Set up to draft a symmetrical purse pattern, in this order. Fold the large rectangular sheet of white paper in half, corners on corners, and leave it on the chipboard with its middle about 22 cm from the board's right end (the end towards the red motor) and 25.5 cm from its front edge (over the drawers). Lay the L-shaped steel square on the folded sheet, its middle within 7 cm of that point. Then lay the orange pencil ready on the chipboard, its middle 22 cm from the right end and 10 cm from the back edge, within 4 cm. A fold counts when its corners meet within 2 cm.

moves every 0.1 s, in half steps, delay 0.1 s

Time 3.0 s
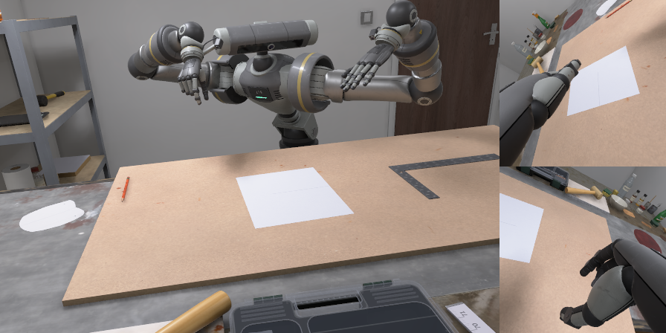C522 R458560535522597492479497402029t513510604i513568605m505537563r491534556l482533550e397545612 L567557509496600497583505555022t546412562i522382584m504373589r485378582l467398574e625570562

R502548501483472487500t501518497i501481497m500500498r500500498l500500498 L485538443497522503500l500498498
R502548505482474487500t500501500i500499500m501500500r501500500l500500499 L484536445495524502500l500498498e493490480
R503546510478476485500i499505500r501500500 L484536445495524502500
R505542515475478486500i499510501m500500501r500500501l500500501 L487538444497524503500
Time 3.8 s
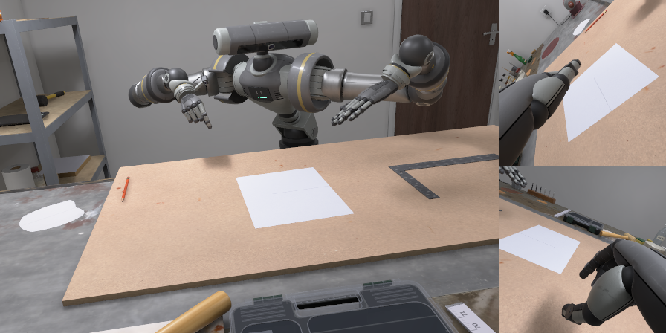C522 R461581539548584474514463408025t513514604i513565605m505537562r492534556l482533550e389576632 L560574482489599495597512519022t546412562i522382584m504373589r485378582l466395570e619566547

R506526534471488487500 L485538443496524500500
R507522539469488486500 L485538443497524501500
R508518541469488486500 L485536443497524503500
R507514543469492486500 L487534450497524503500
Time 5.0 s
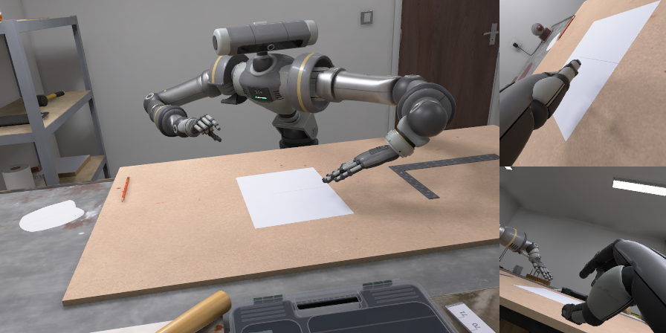C522 R464597562568540438507413451025t513514604i513565605m505537562r492534556l482533550e392592666 L553603457484599495597515483022t546412562i522382584m504373589r485378582l466395570e602564527

R500542500e503514497 L500528500
R500524500e501508498 L498518499
R499508497e501502498
R500500500e501498498
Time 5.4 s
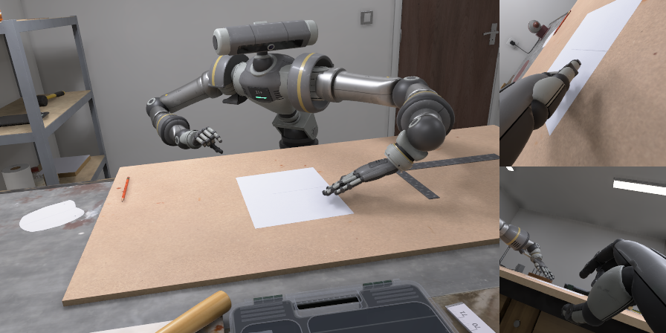C522 R464604562568540439507413451025t513514604i513565605m505537562r492534556l482533550e393594665 L553609457484599495597515483022t546412562i522382584m504373589r485378582l466395570e602564527

Re500498500
hold
L500500500
E497500
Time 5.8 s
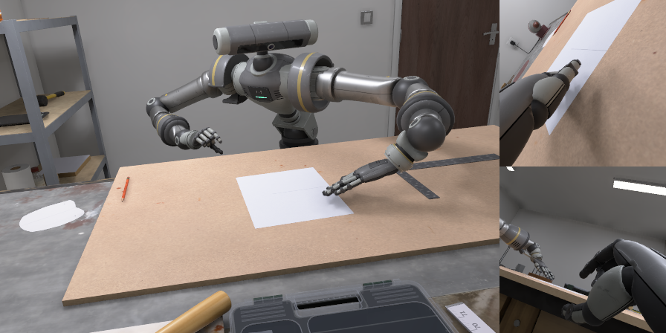C522 R464604562568540439507413451025t513514604i513565605m505537562r492534556l482533550e393594665 L553608457484599495597515484022t546412562i522382584m504373589r485378582l466395570e602564527

E479501
E452503
E429504
E424504
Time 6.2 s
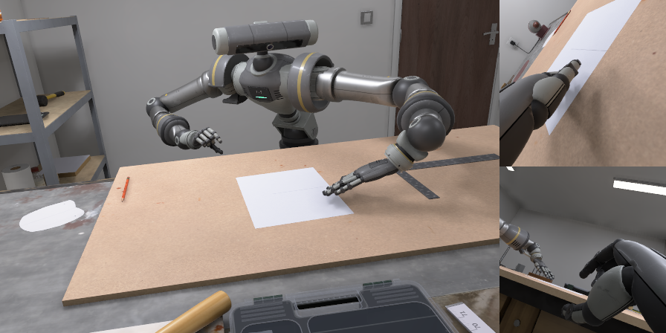C522 R464604562568541439507413450025t513514604i513565605m505537562r492534556l482533550e393594665 L553608457484599495597515484022t546412562i522382584m504373589r485378582l466395570e602564527

E443503
hold
hold
hold
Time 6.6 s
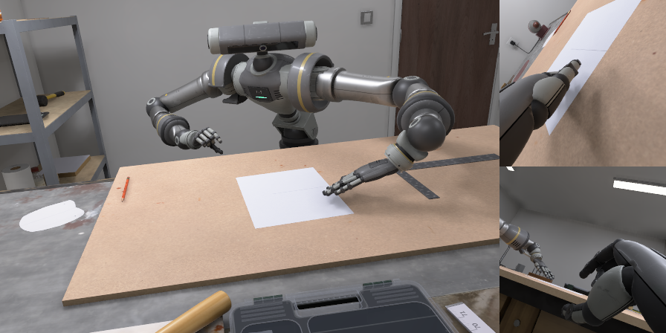C522 R464604563568541439507413450025t513514604i513565605m505537562r492534556l482533550e393594665 L553608457484599495597515484022t546412562i522382584m504373589r485378582l466395570e602564527

hold
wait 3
L500504500
L500508500500502500500
L500512500
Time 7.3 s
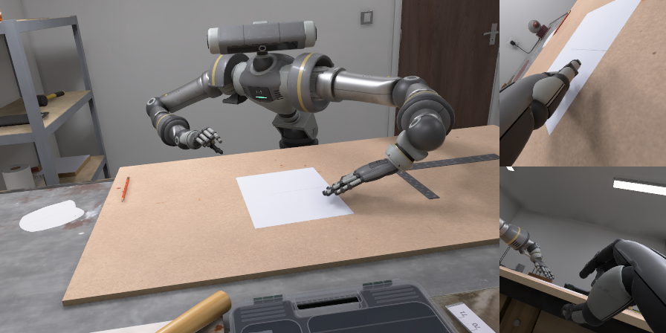C522 R464604563568541439507413451025t513514604i513565605m505537562r492534556l482533550e393594665 L553609457484599495597515483022t546412562i522382584m504373589r485378582l466395570e602564527

L500512500
L500512500
L500512500
L500512500
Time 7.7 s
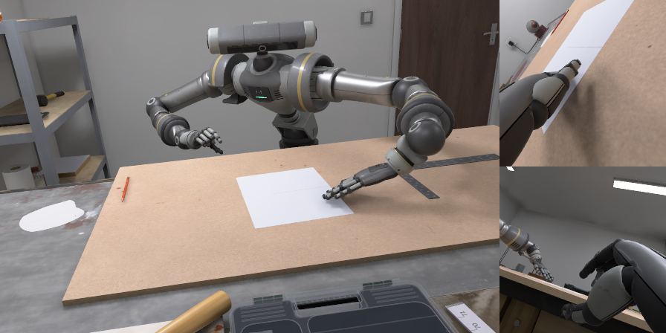C522 R464604563568541439507413451025t513514604i513565605m505537562r492534556l482533550e393594665 L553611457484599495597515483022t546412562i522382584m504373589r485378582l466395570e601565527

L500512500
L500512500m500498497
L500498500i501498497
Li501498497
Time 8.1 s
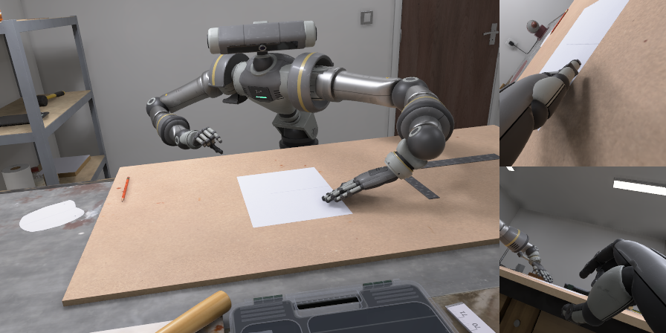C522 R464604563568541439507413451025t513514604i513565605m505537562r492534556l482533550e393594665 L553613458483598495597516483024t546412562i522381583m504371586r485378582l466395570e601565527

Li501499498m500498497
Li500499499
hold
Li500499499m500498498
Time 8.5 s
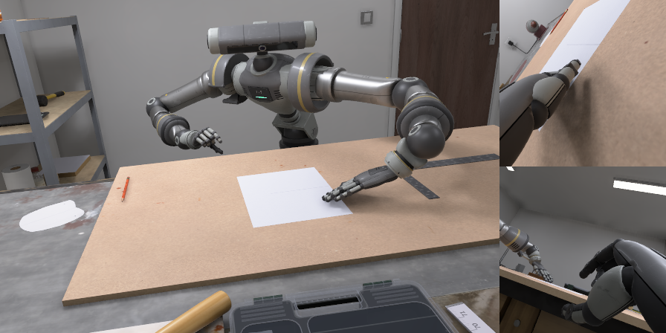C522 R464604563568541439507413450025t513514604i513565605m505537562r492534556l482533550e393594665 L553612457484599495597515483023t546412562i522381583m504372587r485378582l466395570e601565527

Li500499499
L500502500i500499499m500498498
Lm500498498
Li500499499
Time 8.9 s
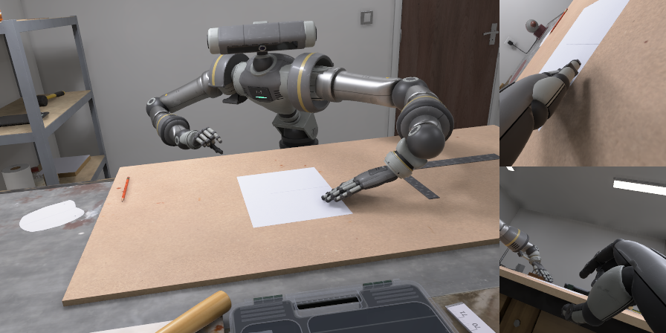C522 R464604563568541439507413451025t513514604i513565605m505537562r492534556l482533550e393594665 L553612457484599495597515483025t546412562i523380582m504370585r485378582l466395570e601565527

Li500499499
Lm500501500
Lm500501501
L500504500m500501501
L500508500m500501501
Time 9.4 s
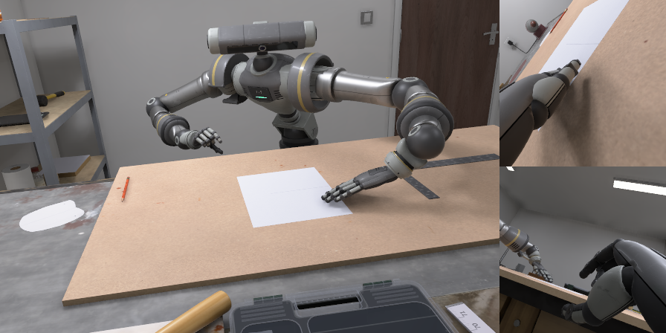C522 R464604563568541439507413451025t513514604i513565605m505537562r492534556l482533550e393594665 L553613457484599495597515483025t546412562i523379581m504370585r485378582l466395570e601565527

L496510504
L490506514
L480504526i500501500m500502503
L468504540m501503504
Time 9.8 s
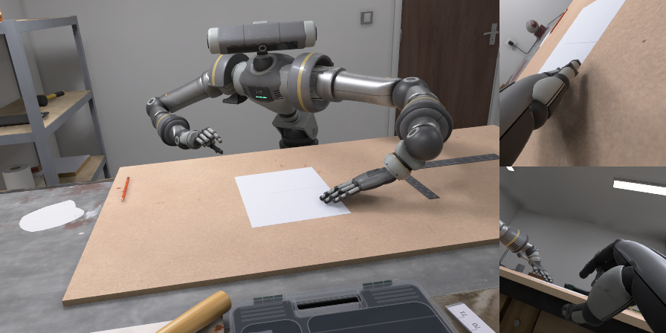C522 R464604563568541439507413450025t513514604i513565605m505537562r492534556l482533550e393594665 L552614459483598495597516483026t546412562i522378580m503369583r485378582l466395570e603565529

L456504556
L448506570500502498500
L442506576i501501499m501503504
L438506578i501501499m502504504
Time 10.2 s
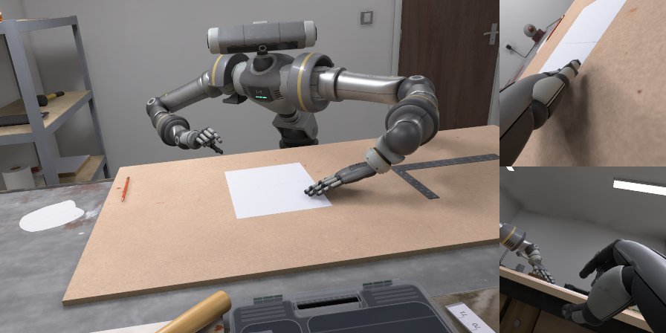C522 R464604563568540439507413451025t513514604i513565605m505537562r492534556l482533550e393594665 L542613472482598495597516483025t546412562i522379581m503370584r485378582l466395570e609565535

L438506578i502501498
L440506578m502504505
L440506578i502500497m502504505
L438504580500504498500m502505506
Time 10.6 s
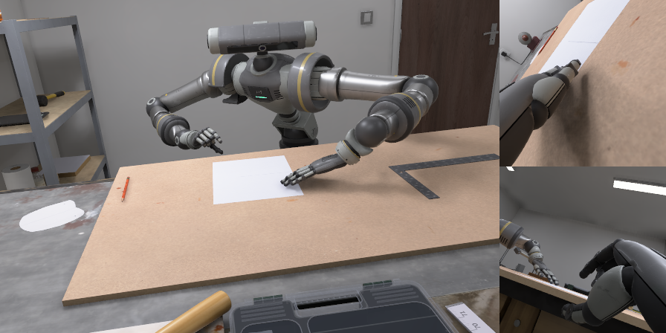C522 R464604563568541439507413450025t513514604i513565605m505537562r492534556l482533550e393594665 L528614488482598495597516483025t546412562i523380580m503369583r485378582l466395570e613566538

L442504574i500499501
L454504560i499498500m502506506
L464504546i499500501m502506506
L474506536i499502502m502506506
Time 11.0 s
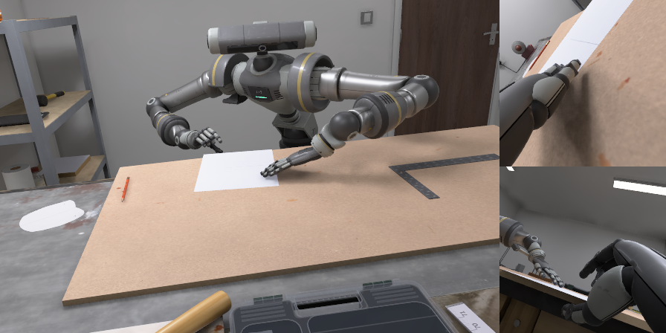C522 R464604563568541439507413451025t513514604i513565605m505537562r492534556l482533550e393594665 L518613501482598495597517481026t546412562i523378579m503370584r485378582l466395570e613566538

L484506524m502506506
L492506512
Li500500501
Li500500501
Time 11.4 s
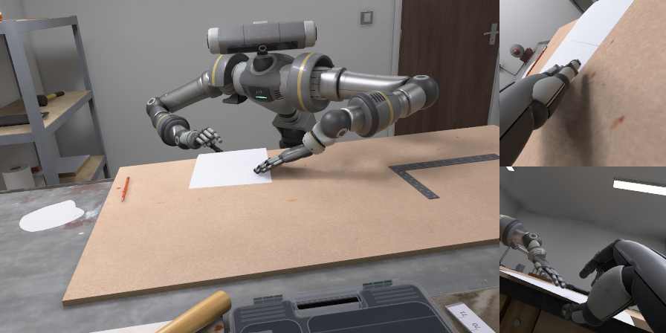C522 R464604563568541439507413451025t513514604i513565605m505537562r492534556l482533550e393594665 L514613506482598495597517481024t546412562i523380581m503371585r485378582l466395570e612566538

Lm502506507
R504500500500502500500
R512500504500506500500 Lm503506507
R522498506500508500500e524546520 L500508500
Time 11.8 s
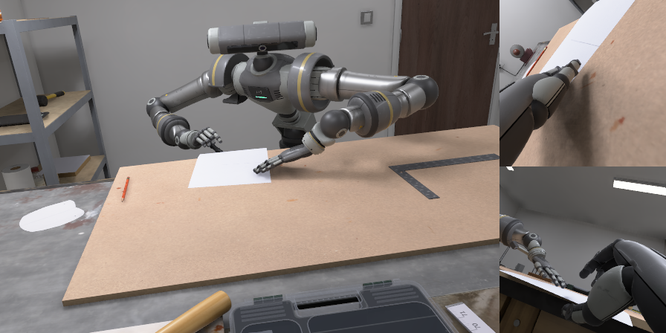C522 R465604563567541438506413450025t513514604i513565605m505537562r492534556l482533550e394596666 L514613506481598495597517481025t546412562i523379581m503371585r485378582l466395570e612566538

R528498506500510500500e542570528
R530498508500512500500e562592534 L500510502m502507507
R524502496500512500500
R516506478
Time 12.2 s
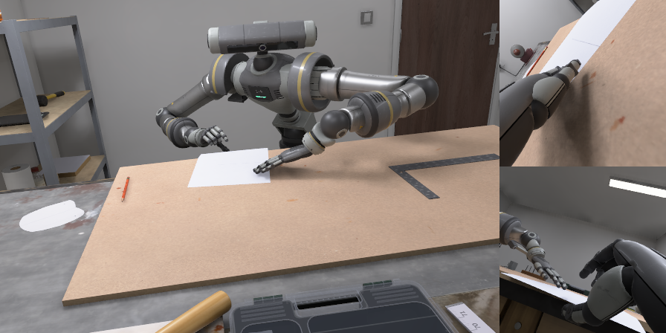C522 R471604564562541433503414450025t513514604i513565605m505537562r492534556l482533550e406614672 L514614507481598495597518481025t546412562i523379581m504370584r485378582l466395570e612566538

R512506468 Lm502508508
R508504470 L502508500
R506504478 Lm502508509
R504504484 Lm502509509
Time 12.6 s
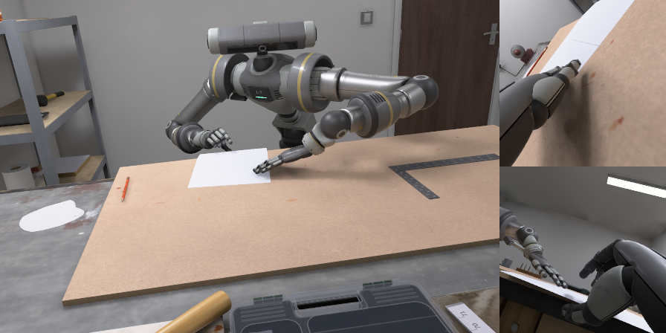C522 R473605558561541432502413450025t513514604i513565605m505537562r492534556l482533550e410620666 L514614506481598495597518481025t546412562i523379581m504370584r485378582l466395570e612566538

R502502490
hold
Li499501501m502509510
Lm502510510
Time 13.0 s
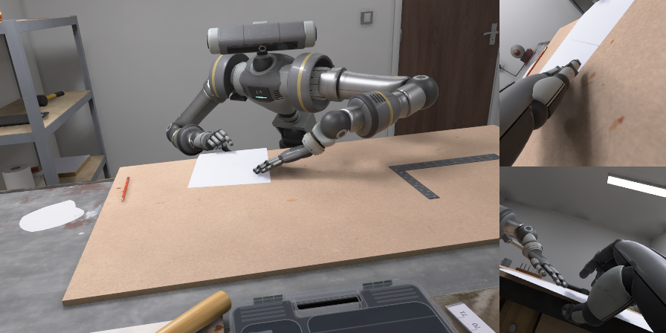C522 R473605556561541432502413450025t513514604i513565605m505537562r492534556l482533550e410621665 L514614506481598495597518481025t546412562i523379581m504370584r485378582l466395570e612566538

hold
Rt500503500i500499500 Li500501501
R500502498500502500500t500506500i500496500 Lm502510510
Li500501501
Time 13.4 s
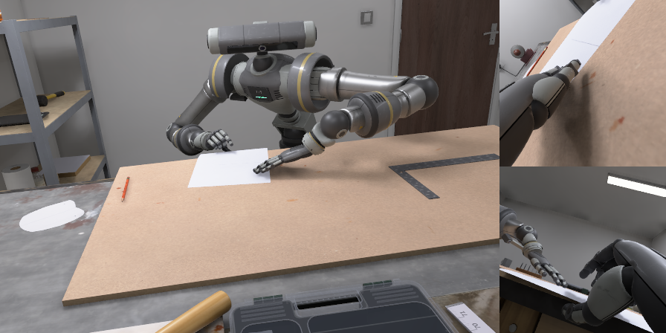C522 R473605556561541432501413450022t513516604i513564605m505537562r492534556l482533550e411622665 L514614506481598495597518481025t546412562i522380581m504371585r485378582l466395570e612566538

Rt500505500i500495500
Rt500504500i500496500
Rt500504500i500496500 Lm502511511
Rt500504500i500496500
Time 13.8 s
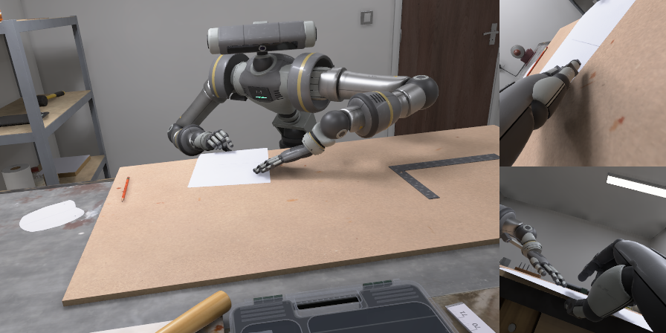C522 R473605556560541431501413450014t513521605i513559605m505537562r492534556l482533550e411622665 L514614506481598495597518481025t546412562i522380581m504371585r485378582l466395570e612566538

Rt500504500i500496500
Rt500504500i500496500
Rt500504500i500496500
Rt500504500i500495500
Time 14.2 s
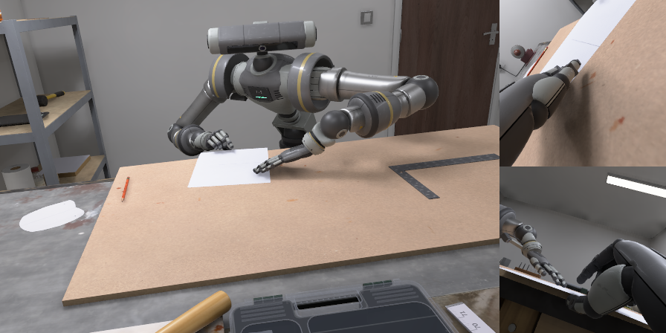C522 R474605556560541431501413450007t513526605i513554605m505537562r492534556l482533550e411622665 L514613506481598495597518481025t546412562i522380581m504371585r485378582l466395570e612566538

Rt499504500i500495500 Lm502511511
Rt499505500i500495500
Rt500505500i501495500
Rt500505500i500495500 Lm502512511
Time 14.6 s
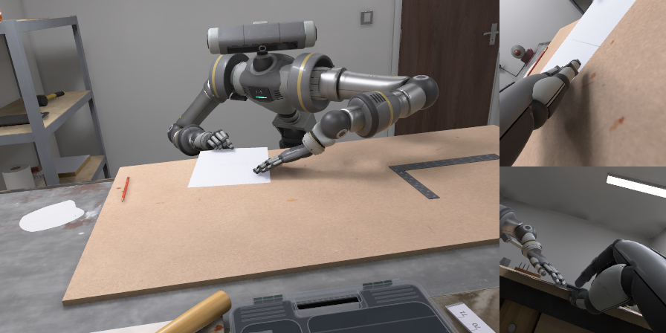C522 R474605556560541431501413450000t512531605i513548605m505537562r492534556l482533550e411622665 L514613506481598495597518481024t546412562i522380581m504371585r485378582l466395570e612566538

Rt500505500i500495500
Rt500505500i501495500
Rt500505500i501494499
Rt500507499i501493498 Li501500500
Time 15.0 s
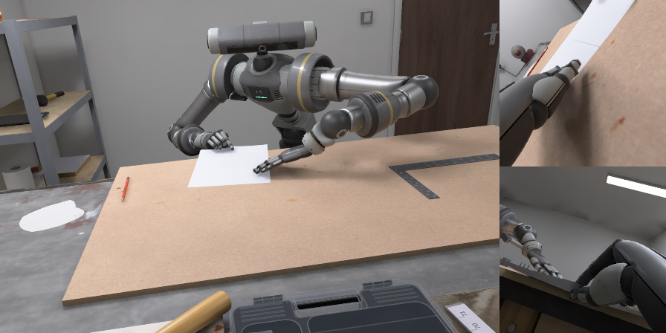C522 R473605556560540431501413450000t513534606i514545606m505537562r492534556l482533550e411622665 L514613506481598495597518481024t546412562i522380582m504371585r485378582l466395570e612566538

Rt500507498
Rt501513496i502487495m500500498r500500498l500500499
Rt501517494i503483493m500500497l501500498
Rr500500497 Li500499500m501512511
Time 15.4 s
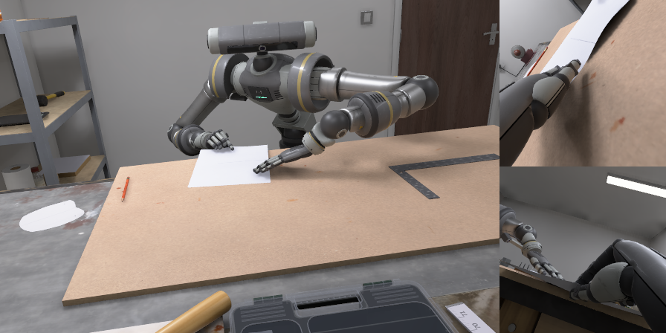C522 R473605556560541431501413450000t512535606i514546606m505537561r492534554l482533549e411622665 L514613506481598495597518481024t546412562i523380582m504371585r485378582l466395570e612566538

Rm500500497l501500498
Rr500500498l500500498
Rm500500497r500500498l500500498
Rr500500498l500500498
Rm500500497r500500498 Lm502512512
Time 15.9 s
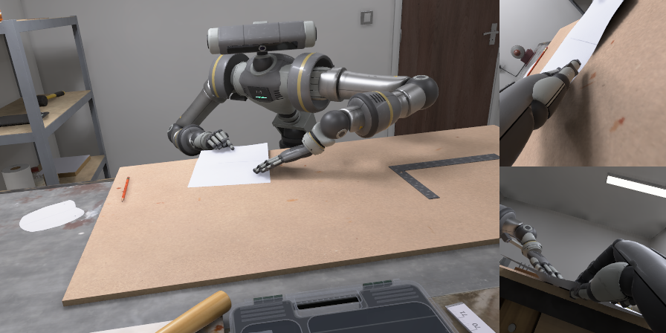C522 R473605556560541431501413450000t513536606i514546606m505537557r492533551l482533546e411622665 L514613506481598495597518481025t546412562i523379581m504371585r485378582l466395570e612566538

R500496498502500500500r500500498l500500498 L502512500498500496500
R500490496506500500500m500500498r500500498e504506496 L502512500496500496500
R500484494510500500500m500501498r500501498l500501498 L502512502m501512512
R500476490514500500500
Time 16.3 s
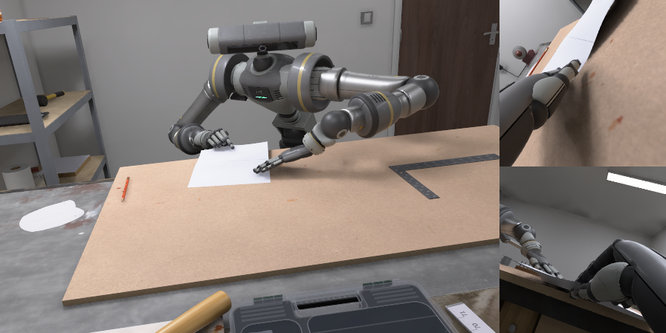C522 R473604556560543433501415447000t513536606i514546606m505537554r492533549l482533544e412623665 L514614506480598493596519481025t546412562i523379581m504371585r485378582l466395570e612566538

R502466486520500500500e510518466 L502512504m501511511
R500456482526502500500r500501499l500501499e502510446 L502512506m502513512
R498448478532502500500 L500512510
R500442478534502500500 L500512514500502494500
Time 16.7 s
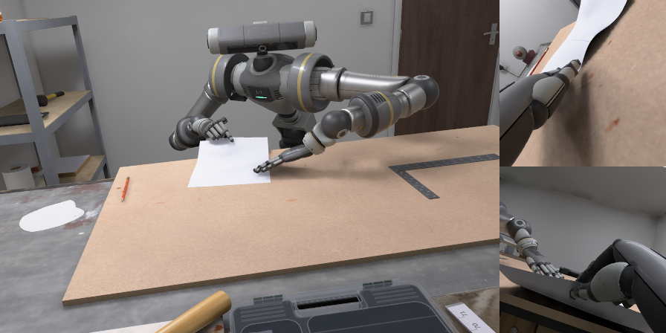C522 R474594552560555442501427431000t513535606i515546606m505538553r492535548l482535543e413626653 L514614507479598493596519481025t546412562i523379581m501371586r485378582l466395570e613566539

R500442476536502502500r499501499 L502512516m505511510
R502446474536502502500 L502512518
R500452472536502500500t501517494 L502512518
R500460470536502500500r500501500 L502512518m506511510
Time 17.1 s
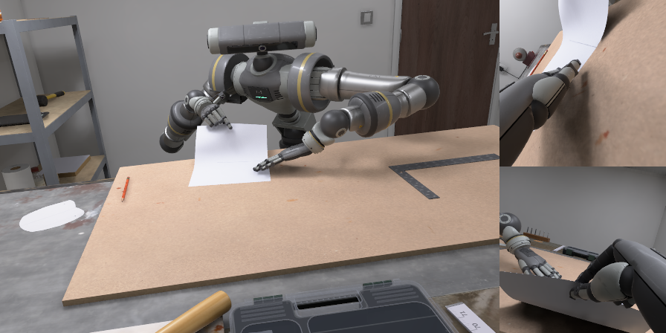C522 R474583547559569458500448414000t513535606i515545606m505538553r491535547l482535543e408617630 L514614510479598493596519481025t546412562i523379581m500371585r485378582l466395570e614567540

R500470468536500502500 L502510518m507512511
R500478466536500504500 L502510518
R500484464536500504500 L502510518m508512511
R500486462536500504500 L502512518m508512511
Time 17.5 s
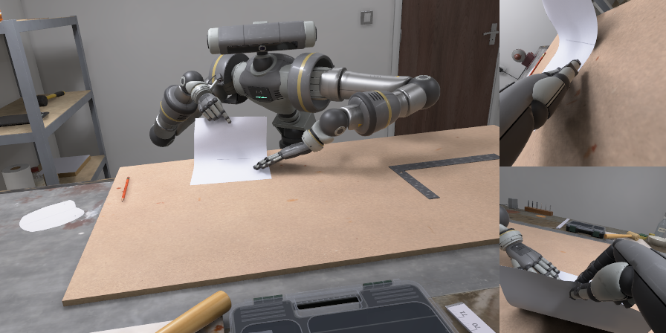C522 R474577541557579479500474404000t513535606i515545606m505538553r492536547l482535543e406604612 L514614514479598493596519481025t546412562i523379581m501371585r485378582l466395570e615567542

R500488462536500504500 L502512518m508512511
R500492462534502504500 L502512518m508512511
R500496462534502504500 L502510518m508512511
R500502462536500504500 L502510518m508512511
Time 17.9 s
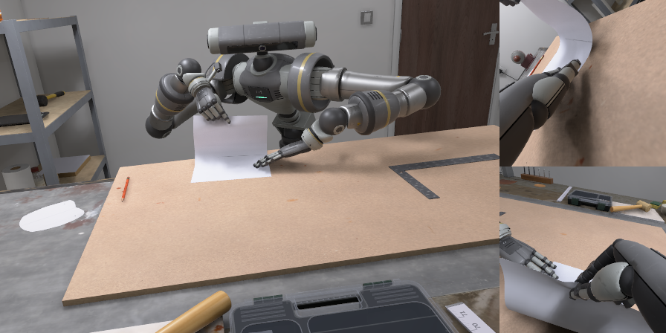C522 R474576533555583500500500400000t513535606i515545606m505538553r492536547l482535543e408592600 L514614517479598493596519482025t546412562i523379581m503371585r485378582l466395570e616567543

R502510460536498504500 L502512518
R502520460534498506500e520456462 L502512518
R500532458534498506500e514452468 L502512520
R500540458534498506500e516452470 L502510518
